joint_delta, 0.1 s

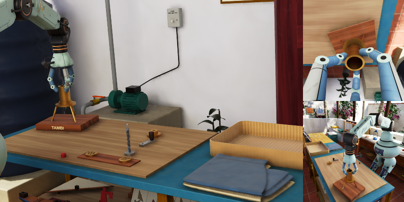R joints -21 63 43 -3 67 -37, 627 242 853, 0 0 -100, 52 86 0, 37, tips 0 -25 145, 30 6 145, -15 19 144. Torso joints 274. Base. Camera -817 -1232 1244, 79 57 -23, 57 -82 -8

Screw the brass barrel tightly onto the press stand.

R498498504501500504487t500504499i494498498m504496498 B500500500
